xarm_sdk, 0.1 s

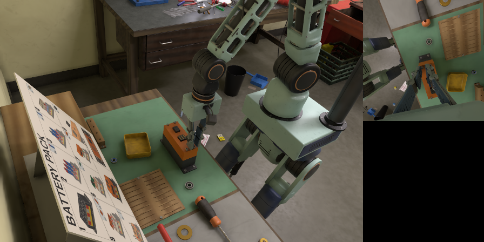R 358 -34 122, 0 0 -100, 100 -2 0, 14. Base. Camera 790 469 795, -44 -60 -67, -85 51 11
arm.set_servo_cartesian([358.4, -33.5, 122.5, -179.9, 0.1, 89.0])
arm.set_gripper_position(85)
base.move(0.0, 0.0, 0.0)

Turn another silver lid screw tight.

arm.set_servo_cartesian([360.7, -33.7, 122.5, -179.9, -0.1, 118.1])
base.move(-0.2, 0.0, 0.0)
